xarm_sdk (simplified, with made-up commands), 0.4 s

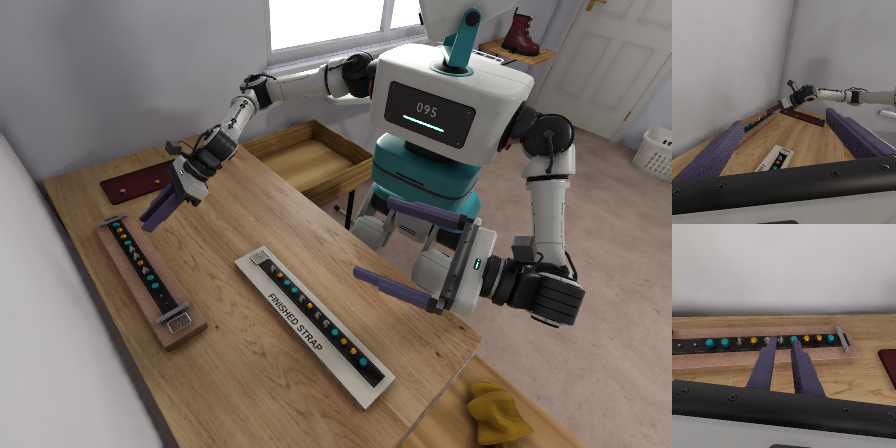R 626 -431 103, 72 -29 -63, -38 -92 0, 23. L 489 99 303, 16 -98 -7, -93 -17 33, 128. Base. Camera 862 252 692, -62 -39 -68, -60 80 8
right.set_servo_cartesian([625.9, -430.9, 103.3, -179.8, -50.8, -22.5])
right.set_gripper_position(153)
left.set_servo_cartesian([489.1, 98.6, 303.1, 102.0, -70.5, -2.1])
left.set_gripper_position(850)
base.move(0.0, 0.0, 0.0)

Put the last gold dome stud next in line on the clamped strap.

right.set_servo_cartesian([564.5, -527.5, 103.0, -180.0, -50.8, -35.5])
left.set_servo_cartesian([489.2, 98.7, 303.0, 102.1, -70.5, -2.1])
